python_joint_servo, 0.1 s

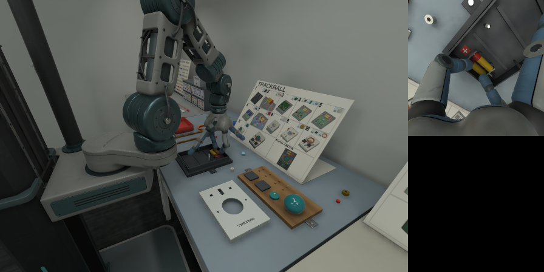R joints 39 -62 11 134 0 35 -69, 446 2 839, 0 0 -100, -3 100 0, 24, tips 0 -22 157, 124 0 138, 0 22 156, -124 0 138. Torso joints 552. Base. Camera 119 -572 1224, 37 81 -45, 90 -43 -2
arm.servo_j([0.683, -1.077, 0.195, 2.338, 0.001, 0.607, -1.203])
arm.gripper.move(0.024)
arm.move_thumb(0.000, -0.022, 0.157)
arm.move_index(0.124, 0.000, 0.138)
arm.move_middle(0.000, 0.022, 0.156)
arm.move_ring(-0.124, 0.000, 0.138)
torso.move(0.552)
base.move(0.000, 0.000, 0.000)

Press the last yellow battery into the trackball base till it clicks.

arm.servo_j([0.681, -1.070, 0.238, 2.339, -0.003, 0.569, -1.206])
arm.gripper.move(0.009)
arm.move_thumb(0.000, -0.015, 0.154)
arm.move_index(0.120, 0.000, 0.141)
arm.move_middle(0.000, 0.010, 0.151)
arm.move_ring(-0.120, 0.000, 0.141)
torso.move(0.550)
base.move(0.000, 0.000, 0.001)
